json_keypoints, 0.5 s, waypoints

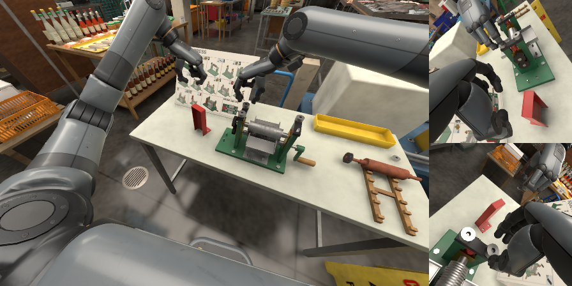R 580 17 1026, 0 0 -100, 16 99 0, 30, tips 17 23 123, 26 70 125, 6 71 125, -13 41 67. L 610 229 1038, -1 0 -100, -12 99 0, 17, tips 17 -23 108, 26 -70 109, 6 -44 75, -13 -40 67. Base. Head 14 50. Camera 125 19 1310, 62 16 -77, 25 -97 0
{"right": {"points": [579.6, 17.3, 1146.2, 575.6, -7.8, 1026.2, 583.7, 42.0, 1026.1], "thumb": [16.7, 23.5, 123.4], "index": [25.6, 70.2, 124.7], "middle": [5.6, 70.7, 124.7], "ring": [-13.1, 40.6, 66.8]}, "left": {"points": [611.0, 229.6, 1158.5, 608.0, 247.7, 1038.4, 612.5, 211.1, 1038.5], "thumb": [17.3, -23.4, 108.0], "index": [26.0, -69.6, 109.0], "middle": [5.6, -43.9, 74.5], "ring": [-13.1, -40.2, 66.6]}, "base": [0.0, 0.0, 0.000], "head": [0.250, 0.875]}

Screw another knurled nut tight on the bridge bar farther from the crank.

{"right": {"points": [580.4, 16.3, 1128.8, 576.4, -9.0, 1008.9, 584.5, 41.1, 1008.8], "thumb": [16.7, 23.1, 123.5], "index": [25.3, 70.3, 124.7], "middle": [5.6, 70.5, 124.7], "ring": [-13.2, 40.6, 66.9]}, "left": {"points": [611.1, 229.3, 1158.3, 608.1, 247.3, 1038.3, 612.6, 211.0, 1038.3], "thumb": [17.0, -23.7, 108.2], "index": [26.6, -69.6, 109.0], "middle": [5.6, -43.3, 74.4], "ring": [-13.2, -40.2, 66.7]}}
